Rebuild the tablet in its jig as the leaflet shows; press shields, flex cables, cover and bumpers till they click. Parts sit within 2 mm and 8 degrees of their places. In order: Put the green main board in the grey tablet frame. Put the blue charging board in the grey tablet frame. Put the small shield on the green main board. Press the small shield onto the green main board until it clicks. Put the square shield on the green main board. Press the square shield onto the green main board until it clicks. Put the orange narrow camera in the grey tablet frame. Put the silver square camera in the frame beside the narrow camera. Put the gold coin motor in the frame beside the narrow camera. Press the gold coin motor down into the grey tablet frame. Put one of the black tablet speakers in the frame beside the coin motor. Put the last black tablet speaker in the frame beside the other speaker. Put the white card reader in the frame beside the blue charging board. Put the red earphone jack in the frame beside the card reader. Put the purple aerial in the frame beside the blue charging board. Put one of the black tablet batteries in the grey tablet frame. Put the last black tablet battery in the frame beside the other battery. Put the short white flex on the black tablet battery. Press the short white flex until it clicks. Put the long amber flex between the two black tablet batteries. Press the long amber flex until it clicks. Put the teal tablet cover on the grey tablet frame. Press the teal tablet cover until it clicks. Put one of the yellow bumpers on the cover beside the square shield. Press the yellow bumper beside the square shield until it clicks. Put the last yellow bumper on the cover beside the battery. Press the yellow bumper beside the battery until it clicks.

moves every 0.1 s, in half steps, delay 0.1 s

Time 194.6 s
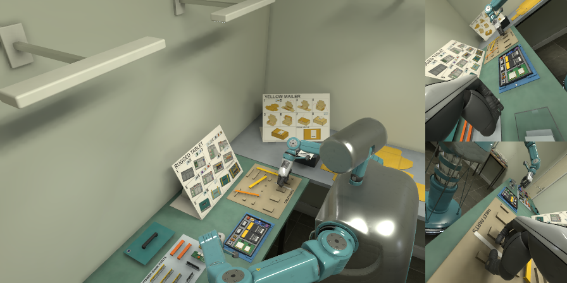C533 R590782579499600500439500420007t517531606i518563608m507543575e664729567 L504766459500600500487500401000t521456580i517453624m506457574e514689371

hold
Rt500503500i500497500
Rt500505500i500495500
hold
Ri501495500
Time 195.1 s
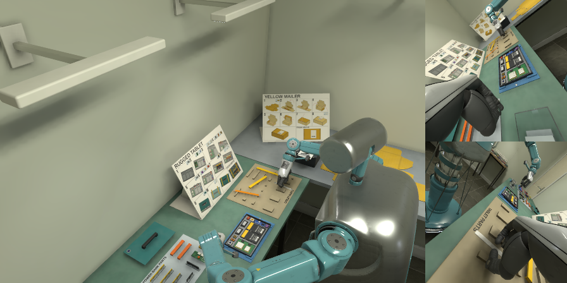C533 R590782579500600500439500420002t517534606i518560608m507543575e664729567 L504766459500600500487500401000t521456580i517453624m506457574e514689371

Ri501495500
Rt500501500i501495500
Rt500502500i500495500
Rt500503500
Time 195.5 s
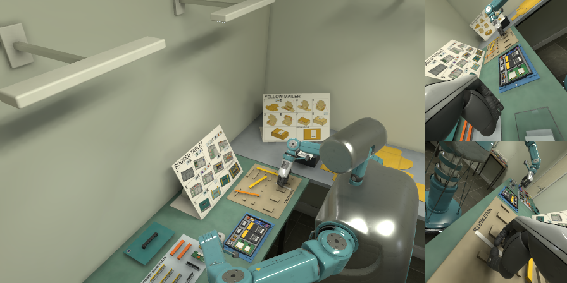C533 R590782579500600500439500420000t517536606i519554608m507543575e664729567 L504766459500600500487500401000t521456580i517453624m506457574e514689371

Rt500503500
Rt500504500
Rt500504500
Rt500502500i500499499
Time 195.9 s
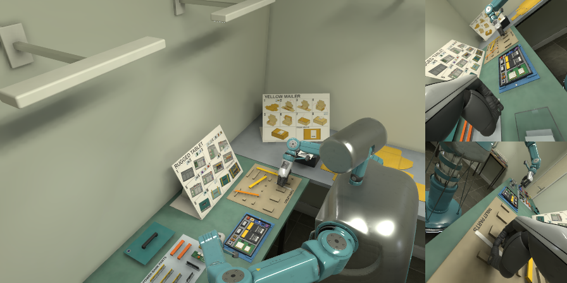C533 R590782579500600500439500420000t517539607i519552608m507543575e664729567 L504766459500600500487500401000t521456580i517453624m506457574e514689371

Rt501501499i501496498m500500498
Rt501501498i501496498m500500497
R498500500t500501499i500498499
R498498500500498498500t500497500i499504500m499500500
R498498500t500492502i499510500m499500502
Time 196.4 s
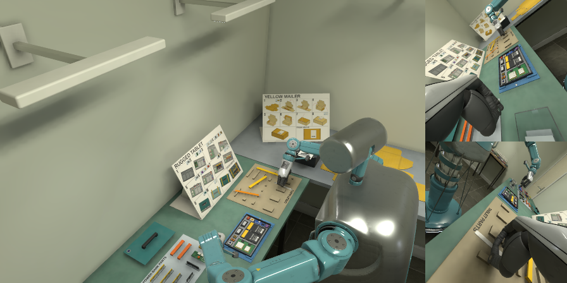C533 R590782579500600500440500420000t518539606i519551608m507543572e663729567 L504766459500600500487500401000t521456580i517453624m506457574e514689371

Rt500492501i499511500
hold
Rt500497499
hold
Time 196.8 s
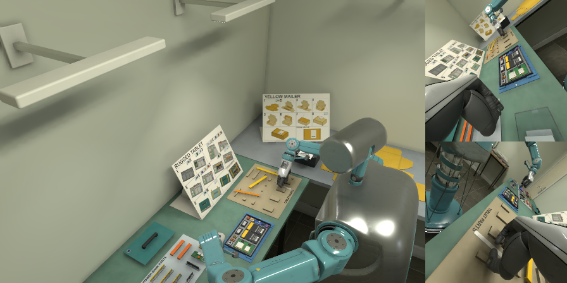C533 R590781579500600500440500420006t518532607i518562608m506543574e663729567 L504766459500600500487500401000t521456580i517453624m506457574e514689371

R498500502
R491496505
R482492509
R473492514
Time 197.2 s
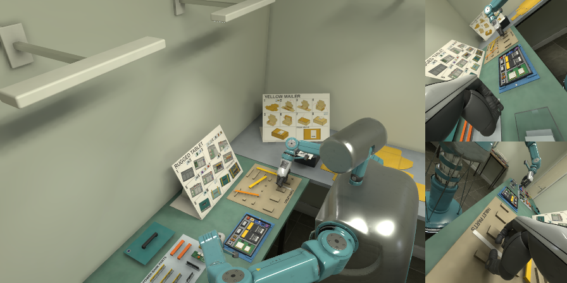C533 R588781580500600500440500420007t518531606i518563608m506543574e661729568 L504766459500600500487500401000t521456580i517453624m506457574e514689371

R471498515
R478506512502500502500
R487510506
R493510503
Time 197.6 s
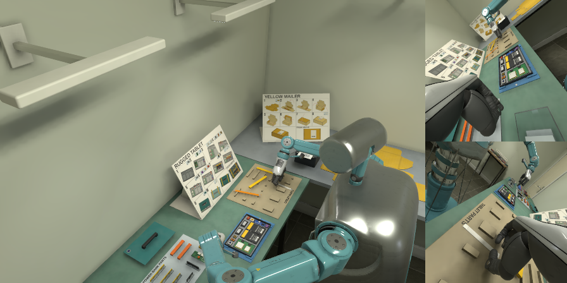C533 R583781582499600500440500420007t518531606i518563608m506543574e655731568 L504766459500600500487500401000t521456580i517453624m506457574e514689371

R498512502
R500510500
R500508500
hold
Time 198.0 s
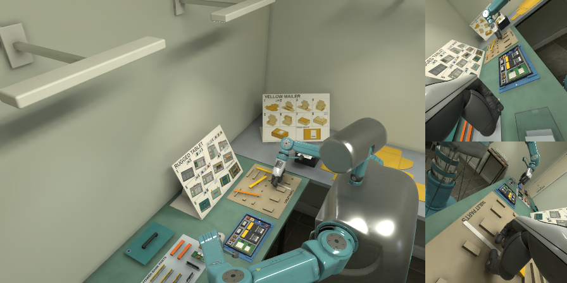C533 R583783583499600500440500420007t518531606i518563608m506543574e654731567 L504766459500600500487500401000t521456580i517453624m506457574e514689371

hold
Rt500503500i500497500
Rt500505500i500495500
hold
Ri500495500
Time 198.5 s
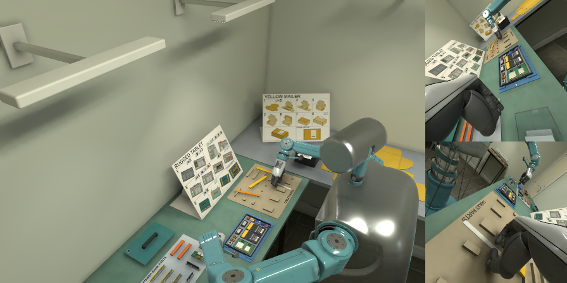C533 R583783583499600501440500420001t518535607i518559608m506543574e654731567 L504766459500600500487500401000t521456580i517453624m506457574e514689371

Rt500502500i501495500
Ri501495500
Rt500498499i500499499
Rt500500498i500498498m500500499
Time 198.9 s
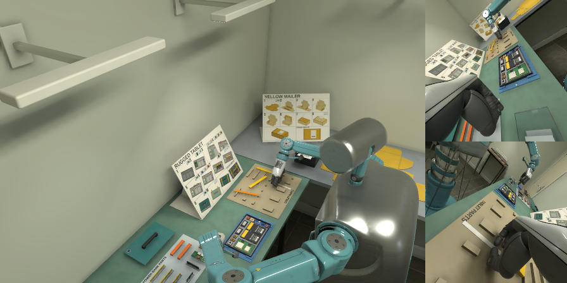C533 R583783583499600501440500420000t518535607i519556608m506543574e654731567 L504766459500600500487500401000t521456580i517453624m506457574e514689371

Rt500503497i500497497m501500497
Rt501504498i501496498
Rt501505498i501495498m500500497
Rm500500497
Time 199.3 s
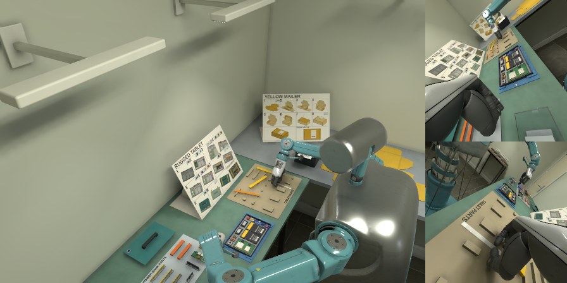C533 R583784583499600501440500420000t518535606i519556607m507543571e654731567 L504766459500600500487500401000t521456580i517453624m506457574e514689371

Rt501506498m500500497
Ri501494497m500500497
hold
Rm500500497
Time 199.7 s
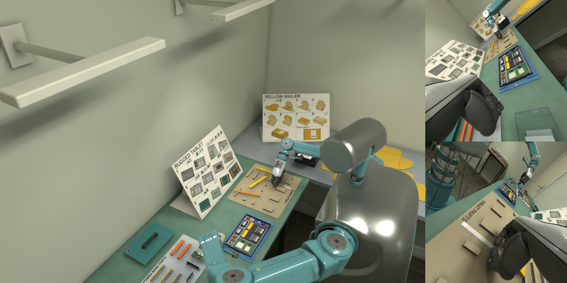C533 R583783583499600501440500420000t518535606i519555608m506544567e654731567 L504766459500600500487500401000t521456580i517453624m506457574e514689371

R500492498
R499474496
R488462478500510500500m500501497
R472462449500528500500
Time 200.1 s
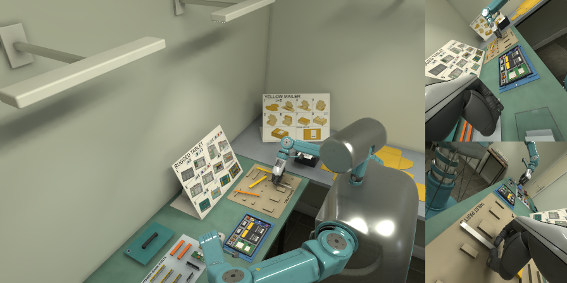C533 R582779581499600501438500422000t518534607i519554607m507544565e656730568 L504766459500600500487500401000t521456580i517453624m506457574e514689371

R457472420500542500500
R444482397498552500500
R436492384498560500500t500507496i500496498
R435498380498564500500
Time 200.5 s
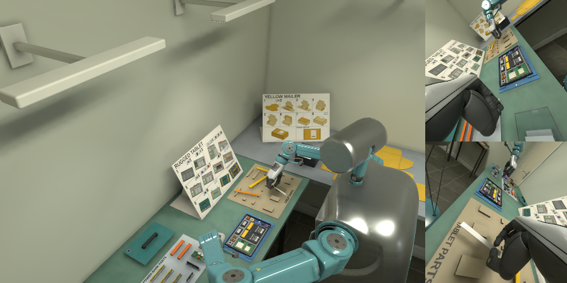C533 R571775561501600501414501448000t518534607i519554607m507545563e659734565 L504766459500600500487500401000t521456580i517453624m506457574e514689371

R435498380498568500500
R435498380498570502500
R433500381500572502500
R433500383500572502500
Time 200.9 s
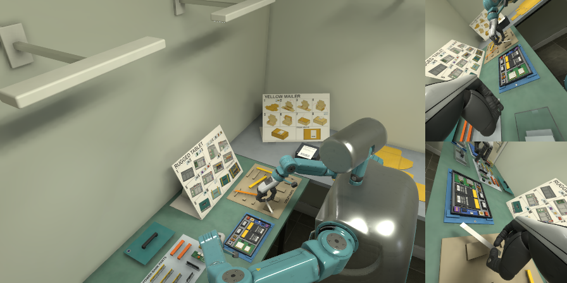C533 R557775535501600500400501495000t518534607i519555607m507545563e648747555 L504766459500600500487500401000t521456580i517453624m506457574e514689372

R434500385500568500500
R437502390500564500500
R444504401502558500500
R455508417502548502500
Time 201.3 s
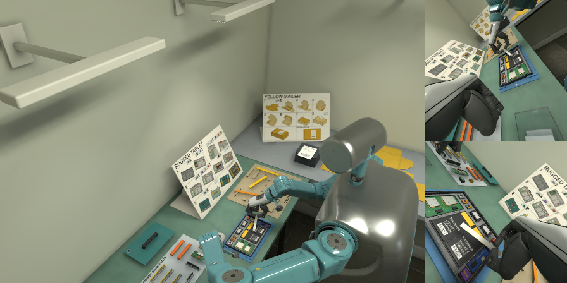C533 R544775512501600499408501540000t518534607i519555607m507545563e626758532 L504766459500600500487500401000t521456580i517453624m506457574e514689372

R469516442502534502500
R486526473
R497524493500504500500
hold
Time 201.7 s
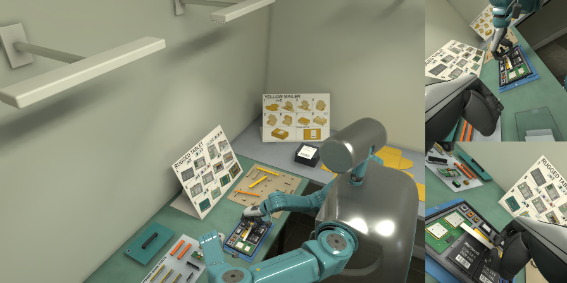C533 R540780505500600500416500554000t518534607i519555607m507545563e621760522 L504766459500600500487500401000t521456580i517453624m506457574e514689371

hold
hold
R497504504495504493500
R497506506488508488500i501497499
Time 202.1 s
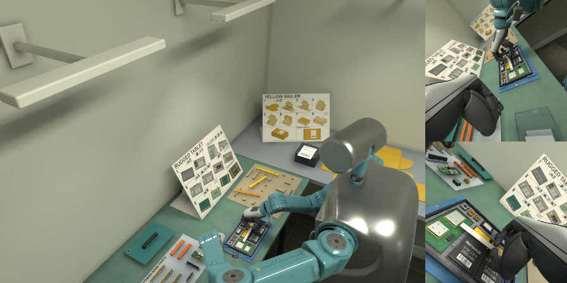C533 R540780505502600498416502555000t518534607i519555607m507545563e621760522 L504766459500600500487500401000t521456580i517453624m506457574e514689371

R497506504488508488500t501506496
R499506504491506492500t500505497i500498499
Rt500501500i500499499
R500502500t500499501i500500499
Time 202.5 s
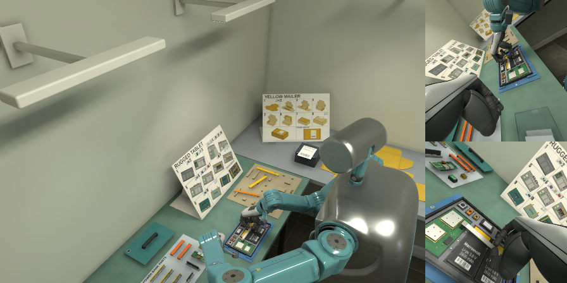C533 R540781506508599491419511558000t517535606i519556608m507545563e619759521 L504766459500600500487500401000t521456580i517453624m506457574e514689371

Rt500497501i500500499
R500500500500500498500t500495501i499506500m500499503
R500500500t500494501i499507500
R500500500500500500500t500496500
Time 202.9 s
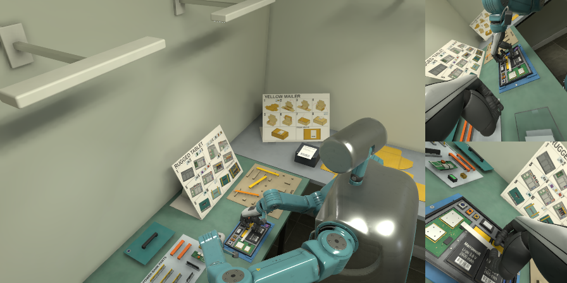C533 R540781505508599492419512558005t517531607i518560608m507544565e619759520 L504766459500600500487500401000t521456580i517453624m506457574e514689371

Rt500499500m500500502
hold
Rt500501500
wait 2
R499484506t500499499i500501500m500500503 L513504516502500500500
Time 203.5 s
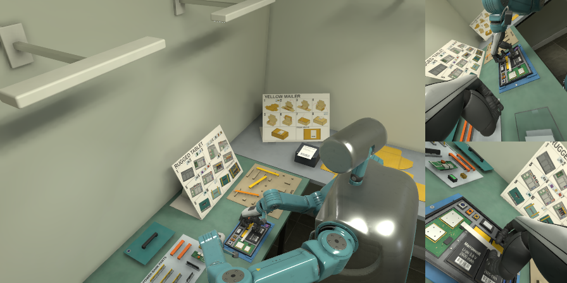C533 R540781505508599492419512558007t517530607i518562607m507544567e619759521 L504766459500600500487500401000t521456580i517453624m506457574e514689371

R501468516500504500500i500502500m500500505 L530508536506498499500e489494527
R503468543502518500500m500500506 L550514555525500496500e493512519
R505478566502534502500 L558516565543500495500e497536508
R505488564504536503500m500500503 L553518556545500495500e500548498
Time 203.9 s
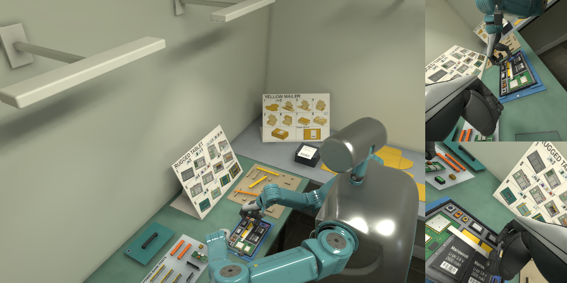C533 R541776514506599491427510568009t517529606i518564608m507543573e618758523 L513768469502599516487516402000t521456580i517453624m506457574e512692375

R503496553504530501500 L539514543537500496500e505556495
R502496547502524500500 L532510536533500495500
R505498543502524500500 L533512534531500495500
R505500545504524501500 L533514534529500497500
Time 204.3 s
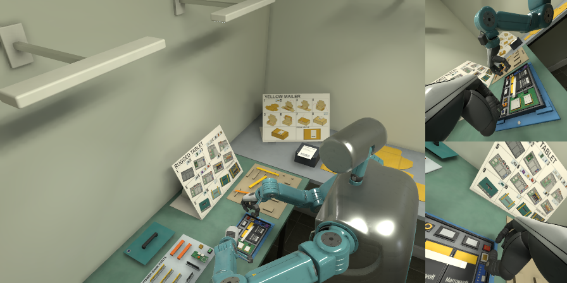C533 R542775524504600492442509581009t517529606i518564608m507543574e617757524 L521771479505592540488540409000t521456580i517453624m506457574e514705374

R502500547504526501500 L529512531527500496500
R504500549502528500500 L526512527527500496500
R504498549502530500500 L523514522527500498500
R504498549504530501500 L523512522527500498500
